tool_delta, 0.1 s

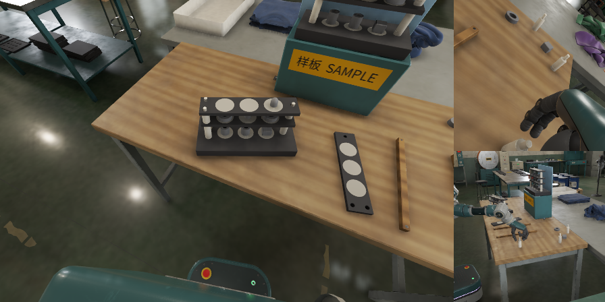R 778 444 74, -1 100 -2, 41 2 91, 33, tips 15 23 124, 24 71 125, 6 71 125, -10 40 66, -21 39 59. Base. Camera 504, 0 83 55, 100 1 0

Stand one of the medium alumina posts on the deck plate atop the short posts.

R500501520500500500501t500500500i500500500m500500500r500500500l501500499 B500500500
